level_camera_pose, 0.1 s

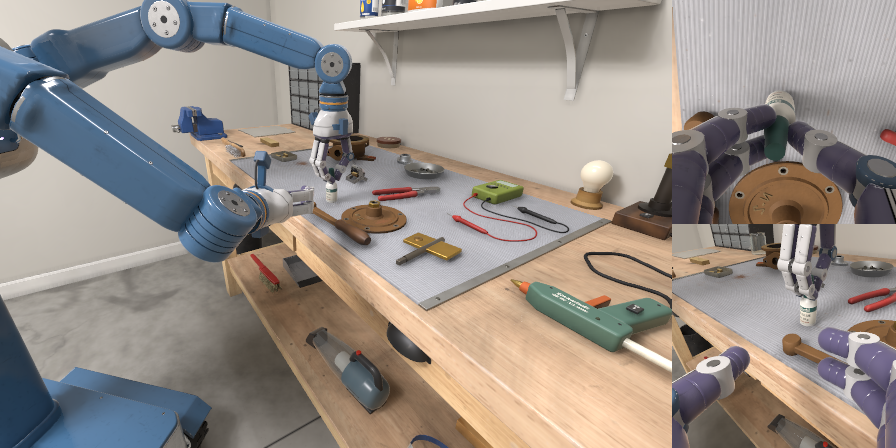R -89 225 598, 22 20 95, 97 0 -23, 46, tips 0 -32 145, 12 31 146, -12 31 146. L -6 239 766, -1 100 5, 81 -2 59, 6, tips 0 10 145, 12 -14 146, -12 -12 146. Camera 305, 0 43 90, 100 0 0
R478556399522520595597500477046t500500500i500500500m500500500 L499560442499600505581498559006t500500500i500500500m500500500

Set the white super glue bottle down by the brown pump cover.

R478556399522520595597500477047 L499560442499600505581498559004t500501500i500499500
